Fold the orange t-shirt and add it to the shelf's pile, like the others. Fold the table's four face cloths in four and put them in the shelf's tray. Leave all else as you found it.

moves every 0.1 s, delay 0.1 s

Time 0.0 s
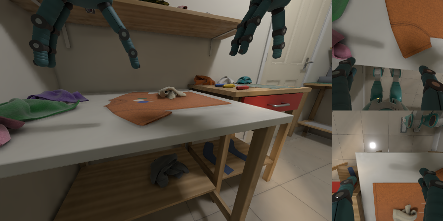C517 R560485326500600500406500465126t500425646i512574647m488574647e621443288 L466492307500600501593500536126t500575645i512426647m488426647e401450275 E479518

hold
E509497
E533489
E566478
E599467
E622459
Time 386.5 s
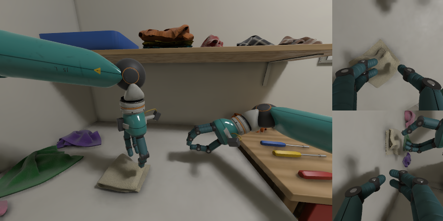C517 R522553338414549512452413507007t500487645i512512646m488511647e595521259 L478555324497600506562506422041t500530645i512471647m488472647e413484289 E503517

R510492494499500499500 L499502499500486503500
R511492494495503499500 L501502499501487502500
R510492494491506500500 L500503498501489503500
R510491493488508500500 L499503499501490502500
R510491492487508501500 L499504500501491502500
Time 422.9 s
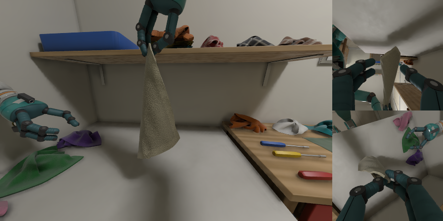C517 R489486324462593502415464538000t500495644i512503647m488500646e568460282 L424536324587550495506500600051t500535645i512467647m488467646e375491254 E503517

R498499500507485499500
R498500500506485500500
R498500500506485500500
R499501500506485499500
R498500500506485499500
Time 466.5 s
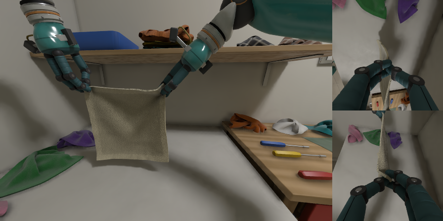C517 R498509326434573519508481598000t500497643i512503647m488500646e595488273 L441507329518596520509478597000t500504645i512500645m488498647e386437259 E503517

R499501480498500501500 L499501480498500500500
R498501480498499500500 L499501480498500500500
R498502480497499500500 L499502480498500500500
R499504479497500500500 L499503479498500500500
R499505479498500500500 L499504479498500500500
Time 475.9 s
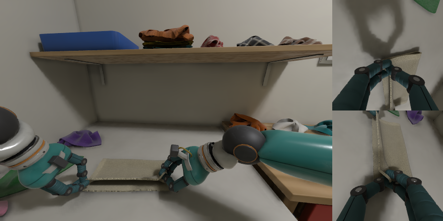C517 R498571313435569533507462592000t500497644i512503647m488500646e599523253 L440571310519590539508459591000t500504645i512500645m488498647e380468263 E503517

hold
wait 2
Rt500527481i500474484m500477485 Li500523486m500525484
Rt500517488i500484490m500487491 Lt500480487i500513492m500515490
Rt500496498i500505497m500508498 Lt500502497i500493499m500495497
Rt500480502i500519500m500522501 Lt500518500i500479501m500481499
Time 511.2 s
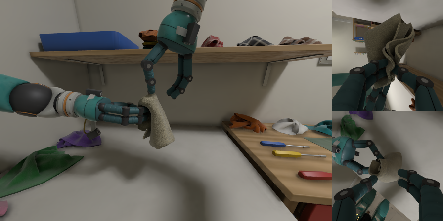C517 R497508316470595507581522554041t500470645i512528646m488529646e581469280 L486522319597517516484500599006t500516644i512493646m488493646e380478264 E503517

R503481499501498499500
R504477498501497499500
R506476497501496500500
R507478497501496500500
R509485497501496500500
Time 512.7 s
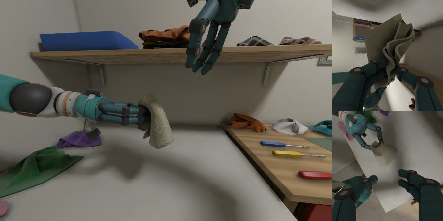C517 R518494311465593506551513585041t500470645i512528646m488529646e601467272 L486522319597517516484500599006t500516644i512493646m488493646e380478264 E503517

R525503496503490501500
R521504496502492501500
R515503497501494500500
R508502499
R502500500500499500500
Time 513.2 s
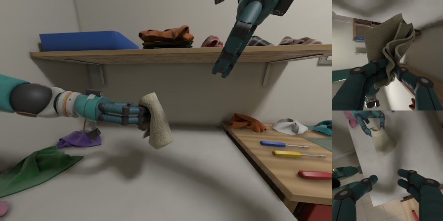C517 R529495309463593505537510592041t500470645i512528646m488529646e608469267 L486522319597517516484500599006t500516644i512493646m488493646e380478264 E503517

hold
hold
hold
hold
hold
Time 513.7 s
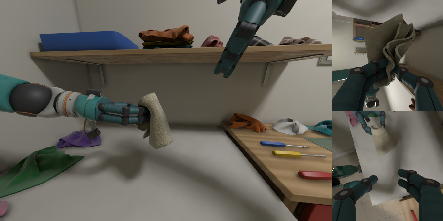C517 R530495309463593505537510592041t500470645i512528646m488529646e608470266 L486522319597517516484500599006t500516644i512493646m488493646e380478264 E503517

hold
R503502500501500501500 L499499500501500503500
R506504500501499502500 L497499501502500505500
R509505499501498503500 L495499502502499507500
R511507499502498504500 L494500503501499509500
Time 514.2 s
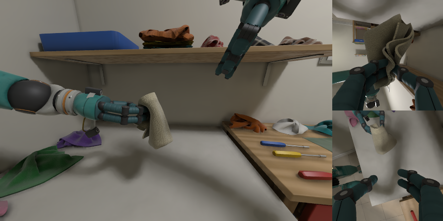C517 R531496309461592506536510593041t500470645i512528646m488529646e611471264 L485522319596522516484498599006t500516644i512493646m488493646e380474263 E503517

R512508499502498504500 L494499503502499511500
R513509499502497505500e515506486 L494500503503499512500
R513509499503497505500 L493500503503499512500
R513510499503498505500 L493500503502500512500
R511509500502498505500 L493499503502500512500
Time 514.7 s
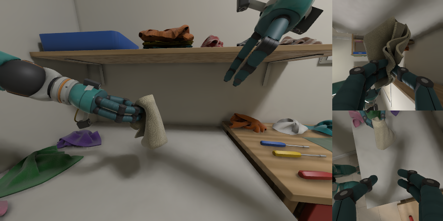C517 R537499313453588508530508595041t500470645i512528646m488529646e618473261 L480520325589541520483490598006t500516644i512493646m488493645e381459268 E503517

R511509500502497505500 L494499504502499512500
R510510500502497505500 L494500503502499512500
R509510499502497505500 L494500503503499512500
R508510499502498505500 L495500503503499512500
R506510500503498505500 L495499504502499511500
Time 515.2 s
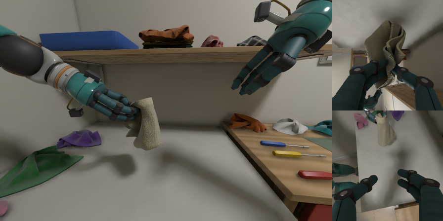C517 R542504313444582508525507597041t500470645i512528646m488529646e624479254 L476521327578558523485482597006t500516644i512493646m488493645e387445269 E503517

R505510500503497505500 L495499504502499511500
R503510500502497505500 L495500504503499512500
R502510500502498505500 L495500504505499511500
R501511500502499505500 L495501503507499510500
R500511501502499504500 L495501503508499508500
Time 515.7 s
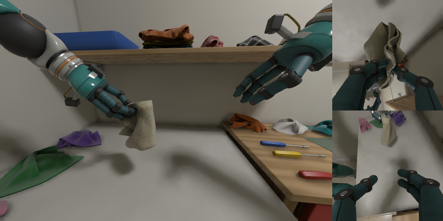C517 R544509313436576509520505598041t500470645i512528646m488529646e626484249 L473521329564571529487472595005t500516644i512493646m488493645e396431270 E503517

R500511501502499504500 L496500503509499508500
R500511501502499504500 L496501503509498508500
R501511502502498504500 L496501504509498508500
R501511502502498504500 L496501504509499508500
R501512502502499504500 L496501504509499508500e516490502
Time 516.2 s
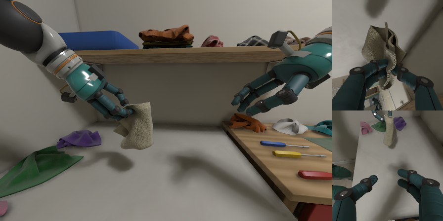C517 R544515313429570510517503598041t500470645i512528646m488529646e626490246 L471522331552574543490455589005t500516644i512493646m488493645e404423270 E503517

R500511503502499504500 L496501504509498508500e510493501
R500511503502499504500 L496501503509498508500e508497502
R500512504502499504500 L496501503509499508500e509498503
R501513504502499504500 L496502503509499508500e509499504
R501512504502499504500 L497501504509499508500e508500504
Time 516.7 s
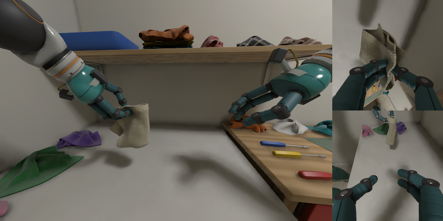C517 R545524311424564511515501599041t500470645i512528646m488529646e627498240 L469524329540572557497439579005t500516644i512493646m488493645e410423268 E503517

R501511504502499504500 L497501504509499508500e508501505
R500512504502499504500 L497502504509498508500e507503506
R500513504502499505500 L497503504509498507500e505506507
R501511505502499505500 L497500505509499507500e502507506
R501514504502499504500 L497503504508499508500e501510508
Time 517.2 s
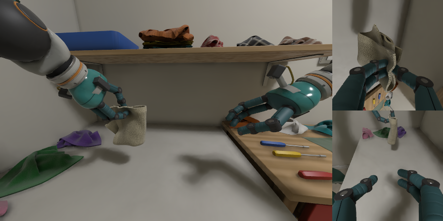C517 R544528318418556512513498599041t500470645i512528646m488528646e624503243 L466523336528565570504426567005t500516644i512493646m488493645e412424275 E503517

R500512504502499503500 L498502504508499507500e500512508
R500509505502499503500 L498500504508499507500t500497500e500513507
R500508503501499503500 L498501503507499506500e499511506
R500507502501499502500 L499501502505499504500i500502499
Lt500497499i500503499m500502500
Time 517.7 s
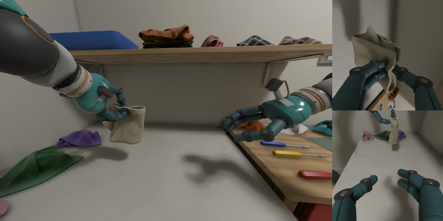C517 R544533320415551512512496599041t500470645i512528646m488528646e621508243 L465523338519558579513419557005t500515645i512493646m488493645e413429278 E503517

Lm500503500
R500500500 Lt500497499
Lm500503499
Lt500496499i500503499
hold
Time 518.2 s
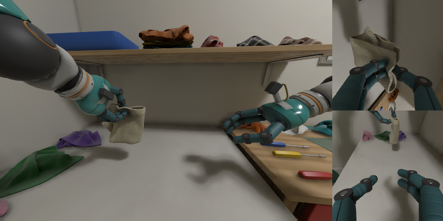C517 R545536316415551512511495599041t500470645i512528646m488528646e622510239 L466525334518557580513418556004t500515645i512493646m488494646e414431274 E503517

hold
Li500504499m500503499
hold
hold
hold
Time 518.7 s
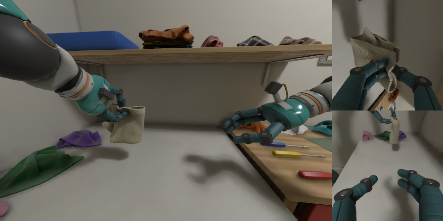C517 R545536316415551512511495599041t500470645i512528646m488528646e622510239 L466525334518557580513418556004t500514645i512493646m488494646e414431274 E503517

hold
hold
hold
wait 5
L500500500499498498500t500494498i500505498m500504498e494504500
L500499500498496496500t500491496i500507497m500507497e490506499
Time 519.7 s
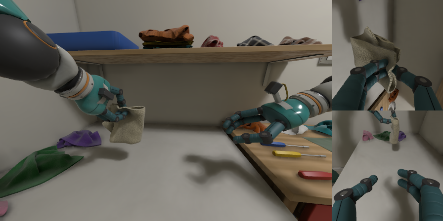C517 R545536316415551512511495599041t500470645i512528646m488529646e622510239 L466525334518557580513418556004t500514645i512493646m488494646e413432274 E503517

L499499499496493494500i500508497e489507499
L500498499496491493500t500491496m500507497e488508499
L500499499495490492500e487510499
L500496500495490491500e487508497
L499498499494490491500e488508498
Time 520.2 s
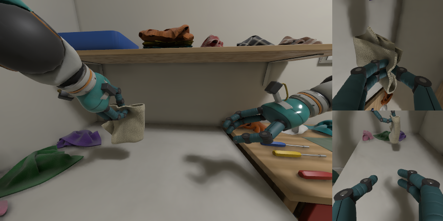C517 R544533320415551512511495599041t500470645i512528646m488528646e621508243 L465522338513561578493422563002t500513644i512494646m488495646e405434278 E503517

L499499499494489491500
L499498500494489491500
L500496500495490491500
L500497499495489490500
L500498499494489490500
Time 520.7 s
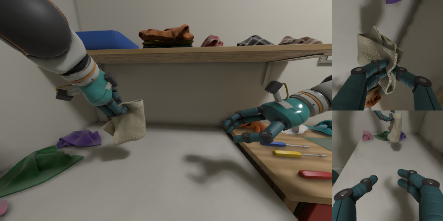C517 R544533320415551512511495599041t500470645i512528646m488528646e621508243 L464521338510568573467433567001t500513644i512494646m488495646e403435277 E503517

L500498500494489491500
L500498500495489491500
L500498499495490491500
L499498499494490491500
L499498499494489491500
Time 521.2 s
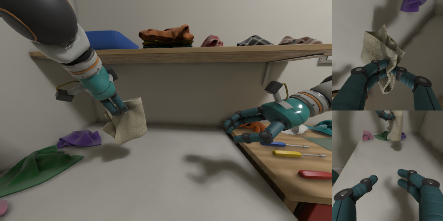C517 R544534320415551512511495599041t500470645i512528646m488528646e621508243 L464520337508574567443448564001t500513644i512494646m488495646e402435276 E503517

L499498500495489491500
L499498500495489491500
L500498499494489491500
L500498499494490491500
L500498500494490491500
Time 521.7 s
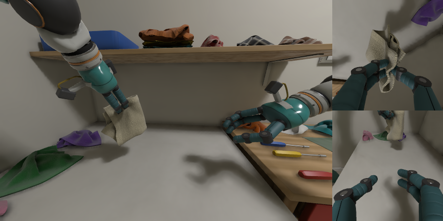C517 R544534320415551512511495599041t500470645i512528646m488528646e621508243 L464519337508580560423466555001t500513644i512495646m488495646e400435275 E503517

L499498500494489491500
L499498499495489491500
L499498499495489491500
L499499500495489491500e497499497
L500499500496489491500
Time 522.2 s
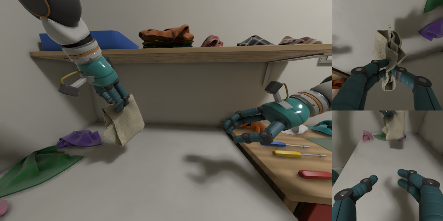C517 R544534320415551512511495599041t500470645i512528646m488528646e621508243 L463518336510584553409486540001t500513644i512495646m488495646e398435274 E503517

L500499499497488492500
L499501498497487493500
L500498499498487493500
L500498500498487492500
L499499499498486492500
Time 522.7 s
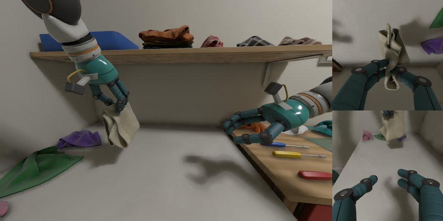C517 R545536316415551512511495599041t500470645i512528646m488528646e622510239 L464520332511585551402502518001t500513644i512495646m488495646e398439270 E503517

L499499499498487493500
L500499499498487493500
L500499500498487493500
L499499500498487493500
L499499499498487493500e499498499
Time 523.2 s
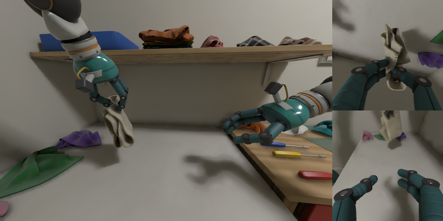C517 R545536316415551512511495599041t500470645i512528646m488529646e622510239 L464520332510586550402516492001t500513644i512495646m488495646e397440270 E503517

L500499499498487493500
L500498499498487493500
L500498499498486493500
L499499499498486492500
L499500499498487493500
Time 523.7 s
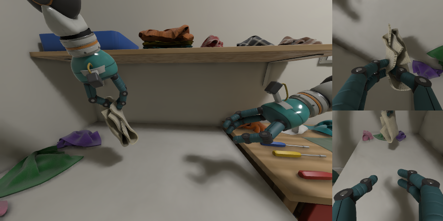C517 R545536316415551512511495599041t500470645i512528646m488529646e622510239 L463519331509587549410529467001t500513644i512495646m488495646e397440270 E503517

L500499499498487493500
L500499500498487493500
L500499500498487493500
L500500499498487492500
L500499499498487492500
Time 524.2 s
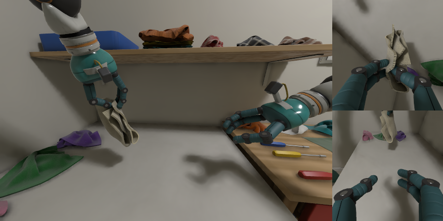C517 R545536316415551512511495599041t500470645i512528646m488528646e622510239 L463518331509587548426538445001t500513644i512495646m488495646e396441270 E503517

L499499499498487493500e500498499
L499499499498487493500
L500499499498487493500
L500500500498487493500
L499500500498487493500
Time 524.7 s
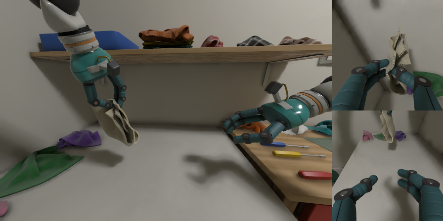C517 R545536316415551512511495599041t500470645i512528646m488528646e622510239 L463518330510588547448545427001t500513644i512495646m488495646e395441269 E503517

L499499499498487493500
L500499499498489494500
L500500499499491495500
L500500500499493496500
hold
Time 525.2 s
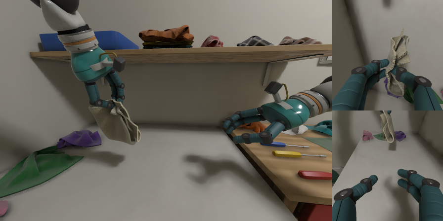C517 R545536316415551512511495599041t500470645i512528646m488528646e622510239 L463518330510588546470547417000t500513644i512495646m488495646e394442269 E503517

L500500500
hold
hold
hold
hold
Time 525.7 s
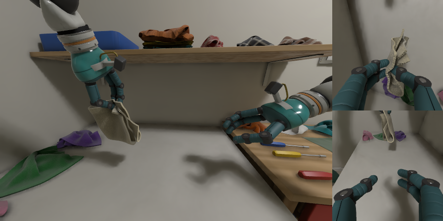C517 R545536316415551512511495599041t500470645i512528646m488528646e622510239 L463518330511588546472547416000t500513644i512495646m488495646e394442269 E503517

hold
hold
hold
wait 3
R496498498500501501500t500505500i500495500m500496500
R491495496501502501500
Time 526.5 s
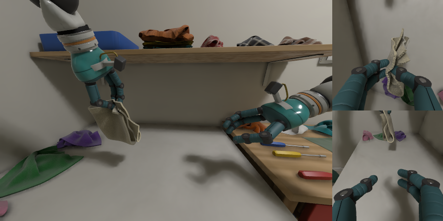C517 R544535316414550513512495599040t500471645i512528646m488528646e622510239 L463518330511588546472547416000t500513644i512495646m488495646e394442269 E503517

R486493494502503501500t500505500m500496500
R482491493502504501500t500505500i500495500m500496500
R480491493503505501500i500496500m500496500
R479492493503505501500m500496500
R478493494503505501500t500503500m500498500
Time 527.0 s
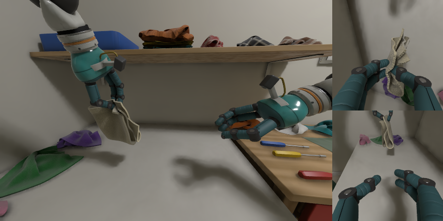C517 R535531312415548522520491598026t500478645i512521646m488522646e624510236 L463518330511588546472547416000t500513644i512495646m488495646e394442269 E503517

R478493495503506501500t500508497i500494498m500495498
R478493496503506502500t500502500i500498500m500499500
R479494496503505502500t500498501i500500501
R478496497503505501500
R479496498503505501500e497499506
